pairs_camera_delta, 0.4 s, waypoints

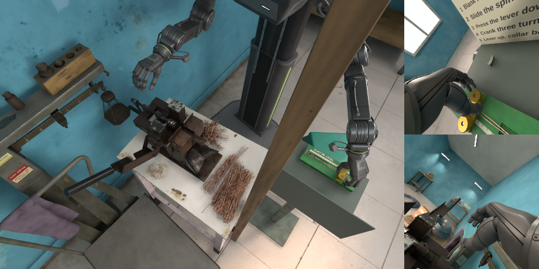R -188 -160 835, -33 87 37, -40 22 -89, 35, tips 12 15 105, 18 63 106, 3 63 105, -10 64 102, -23 65 92. L 505 151 878, -3 41 91, -35 -86 37, 33, tips 13 -16 104, 20 -62 106, 5 -62 105, -8 -34 56, -18 -33 50. Base. Camera 925, -2 -50 -87

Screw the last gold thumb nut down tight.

R: position x=-1 y=+1 z=+0 rotation rx=-0.1 ry=+0.0 rz=+0.0 grip=+1 thumb thumb_x=+0 thumb_y=-1 thumb_z=+0 index index_x=+0 index_y=+1 index_z=+0 middle middle_x=+0 middle_y=+0 middle_z=+0 ring ring_x=+0 ring_y=+0 ring_z=+0 little little_x=+0 little_y=+0 little_z=+0 | L: position x=+0 y=+1 z=-1 rotation rx=-1.0 ry=-19.7 rz=-36.1 grip=-5 thumb thumb_x=+0 thumb_y=-3 thumb_z=+0 index index_x=+0 index_y=+4 index_z=+0 middle middle_x=+0 middle_y=+3 middle_z=+0 ring ring_x=+0 ring_y=+0 ring_z=+0 little little_x=+0 little_y=+0 little_z=+0 | base forward=+0 left=+0 turn_left=+0.0
